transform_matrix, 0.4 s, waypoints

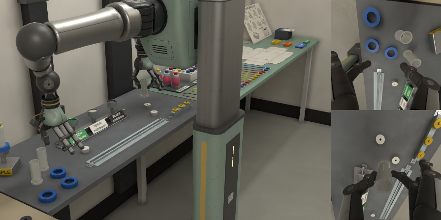R 413 -270 143, -2 -1 -100, -94 -34 2, 27, tips 0 -27 145, 23 81 144, 0 18 146, -23 81 144. L 316 398 137, 0 0 -100, 100 1 0, 66, tips 0 42 141, 23 -103 129, 0 -41 142, -23 -102 130. Base. Camera -738 1305 806, 51 -77 -38, -84 -55 -1
right matrix: 0.344 -0.939 -0.022 0.413 -0.939 -0.344 -0.007 -0.270 -0.001 0.023 -1.000 0.143; gripper: 0.027; thumb: 0.000 -0.027 0.145; index: 0.023 0.081 0.144; middle: 0.000 0.018 0.146; ring: -0.023 0.081 0.144
left matrix: -0.006 1.000 -0.001 0.316 1.000 0.006 0.002 0.398 0.002 -0.001 -1.000 0.137; gripper: 0.066; thumb: 0.000 0.042 0.141; index: 0.023 -0.103 0.129; middle: 0.000 -0.041 0.142; ring: -0.023 -0.102 0.130
base: 0.000 0.000 0.000

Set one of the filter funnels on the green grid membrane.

right matrix: 0.272 -0.962 -0.022 0.434 -0.962 -0.272 -0.001 -0.172 -0.005 0.022 -1.000 0.164; gripper: 0.012; thumb: 0.000 -0.011 0.139; index: 0.023 0.080 0.145; middle: 0.000 -0.007 0.135; ring: -0.023 0.079 0.145
left matrix: -0.006 1.000 -0.001 0.315 1.000 0.006 0.001 0.398 0.001 -0.001 -1.000 0.137; thumb: 0.000 0.043 0.141; index: 0.023 -0.102 0.129; ring: -0.023 -0.104 0.128
